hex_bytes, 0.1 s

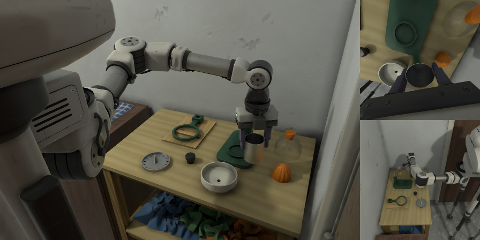R 197 478 658, 2 100 0, 100 -2 1, 60. Base. Camera 593, -3 50 87, 100 7 0

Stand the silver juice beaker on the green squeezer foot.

90B7A87FF8098068528EB800800800
